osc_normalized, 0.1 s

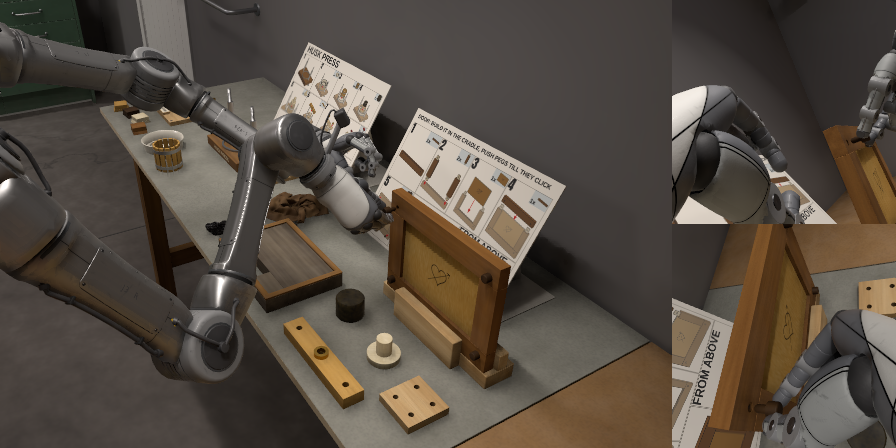R 690 -171 216, 76 31 -58, 0 -88 -47, 3, tips 16 37 134, 17 63 136, 7 49 68, -11 47 60. L 750 -30 196, 8 -87 -49, -29 45 -84, 9, tips 17 -33 122, 18 -69 124, 7 -47 80, -11 -43 71. Base. Camera 132 -954 791, 43 73 -53, 86 -51 0

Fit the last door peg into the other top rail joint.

[0.008, 0.002, 0.000, 0.000, 0.000, 0.000, 1.00, 0.000, 0.000, 0.000, 0.000, 0.000, 0.000, 0.000, 0.000, 0.000, 0.000, 0.000, 0.000, 0.000, 0.000, 0.000, 0.000, 0.000, 0.000, 0.82, 0.000, 0.000, 0.000, 0.000, 0.000, 0.000, 0.000, 0.000, 0.000, 0.000, 0.000, 0.000, 0.000, 0.000, 0.000]
